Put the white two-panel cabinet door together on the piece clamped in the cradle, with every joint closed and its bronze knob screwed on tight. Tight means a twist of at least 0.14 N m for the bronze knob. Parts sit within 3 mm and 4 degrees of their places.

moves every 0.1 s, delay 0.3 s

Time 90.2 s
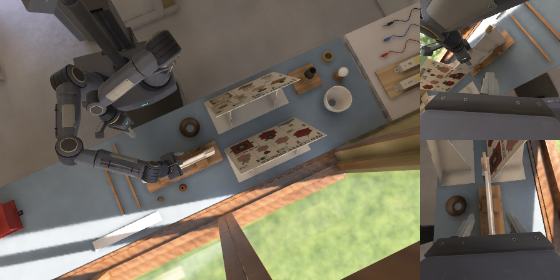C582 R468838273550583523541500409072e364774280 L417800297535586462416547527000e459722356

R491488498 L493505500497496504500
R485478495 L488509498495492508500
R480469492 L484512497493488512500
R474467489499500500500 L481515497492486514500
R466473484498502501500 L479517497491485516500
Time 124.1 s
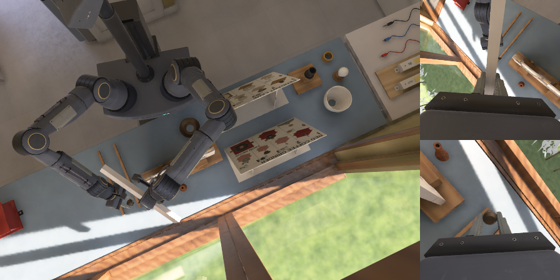C582 R398860230538585463476470408030e339754293 L431789240451585481545543578019e506751314

B446525475
B452522477
B458518480
B467514484
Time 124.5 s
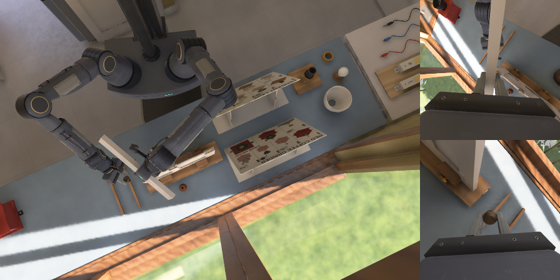C582 R394859258535585460469470410030e339755325 L427789266449585485551543575019e508752333

R500499500 B478509490
hold
hold
hold
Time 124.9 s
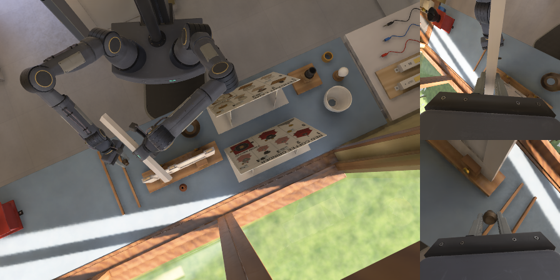C582 R392860275533585458464470412030e340755344 L426789281449585488554543572019e509752344

hold
hold
hold
hold
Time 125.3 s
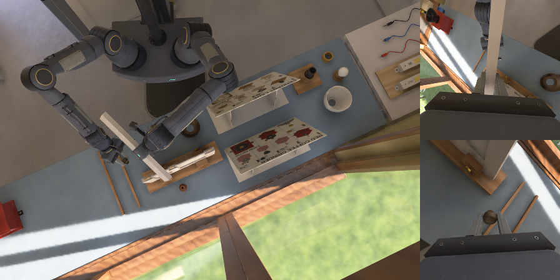C582 R392860274533585458464470411030e340755345 L425790280449585488554543572019e509752344

hold
R512492502496504496500 L508503500504495498500
R525485504491508491500 L516509498508488496500
R538477507487511486500e557466497 L525514495511482493500
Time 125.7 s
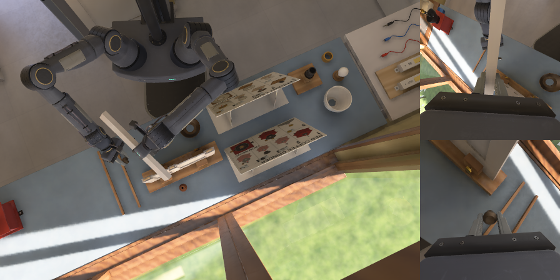C582 R392860275533585458464470411030e340755345 L425789281449585488554543572019e509752344

R544472507484513483500e562471497 L530517493512478491500
R548467507482514480500 L533519492513475490500
R550465507480515478500 L535521491513473489500
R550465508480513477500 L535521491512472489500
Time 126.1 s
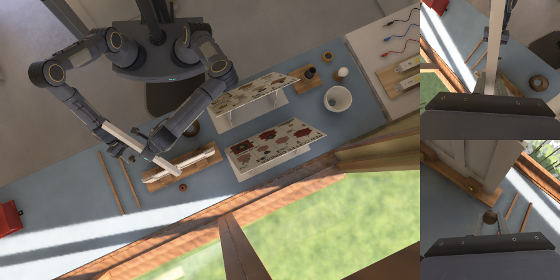C582 R406851277540569440446465424030e360743345 L435795278460591490537526589019e508751345

R550465509481511476500 L535521492511471488500
R551465510481509474500 L536521491509469487500
R547467510482507475500 L535520491507471488500
R538473509485505479500 L530520493505475489500
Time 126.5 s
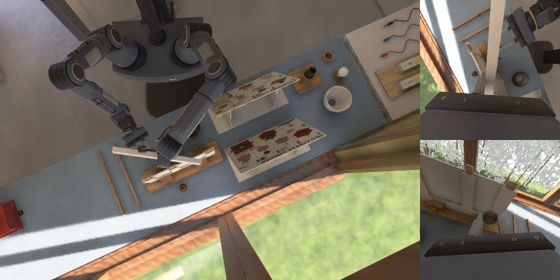C582 R428837280543534417421470447030e376743341 L450805274479598495499505600019e505751343

R526481507489503486500 L522519495503481492500
R515489505494501492500 L512519498502488495500
L504517500
R501498501499500499500 L500510501
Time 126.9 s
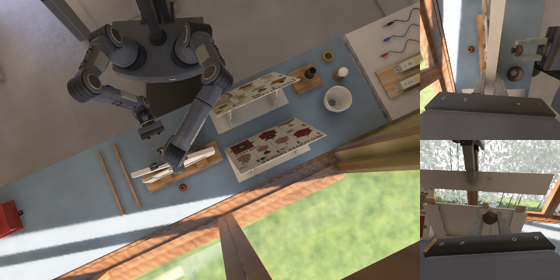C582 R443826284541503409410485459030e387752333 L463814271496600498462500593019e502752341

L500503502
hold
hold
hold
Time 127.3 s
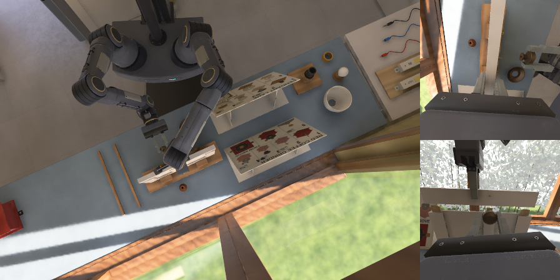C582 R445825284541500409410487459030e388754333 L464820271497600499458500591019e502754340

hold
L499499501
hold
R499499500 L499498501
L499498501
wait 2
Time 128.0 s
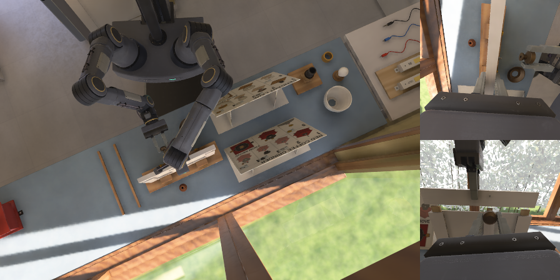C582 R445825284541500409410487459030e388754333 L464820271497600499459500591019e502754340

L500500501
L500502501
L499503501500500499500
L499504501
L499504501
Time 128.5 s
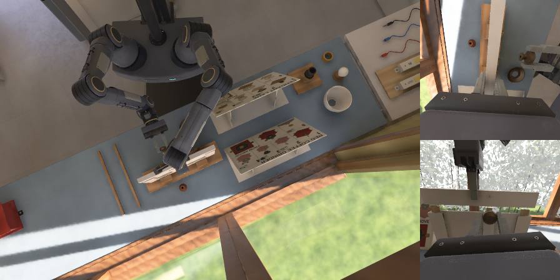C582 R445825284541500409410487459030e388754333 L464820270497600499459500591019e502754340

L500504501
L500504501
L500504501
L500504501
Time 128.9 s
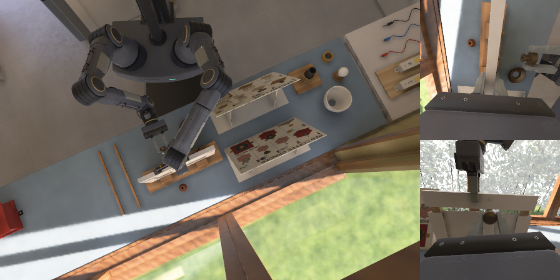C582 R445825284541500409410487459030e388754333 L464822270498600499459500591019e502755339

L500504501
L500504501
L500504501
L500504501
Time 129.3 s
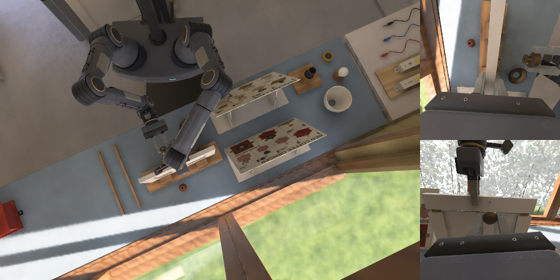C582 R445825284541500409410487459030e388754333 L464825270498600499459500591019e502756339

L499504502
L499504502
L500504501
L500504501
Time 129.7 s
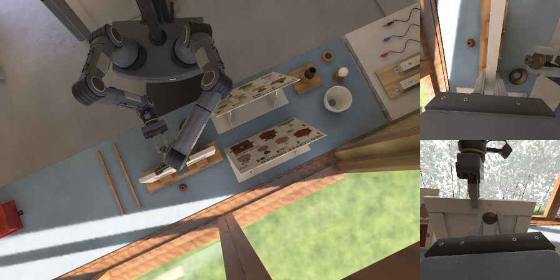C582 R445825284541500409410487459030e388754333 L464827270498600499459500591019e502757339

L500499501
hold
hold
hold
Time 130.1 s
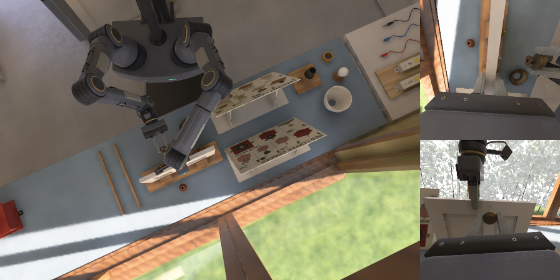C582 R445825284541500409410487459030e388754333 L464827270498600499459500591019e502757339

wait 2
R504499491
R509498482
R511498478
R510499479
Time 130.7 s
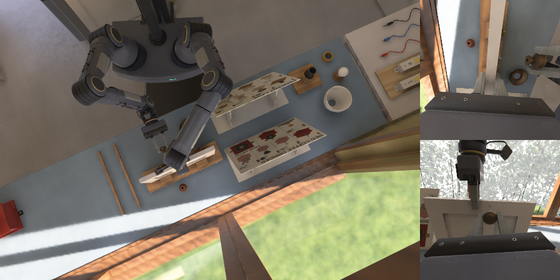C582 R445825283541500409410487459030e388754333 L464827270498600499459500591019e502757339

R507499485
R503499493
R502499496
R502499496
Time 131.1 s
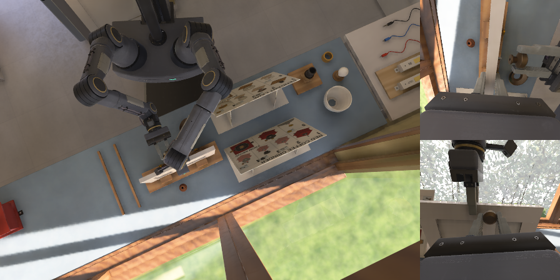C582 R449824274541500409410487459030e389755332 L464827270498600499459500591019e502757339

R502499496
R502499496
hold
R501499497
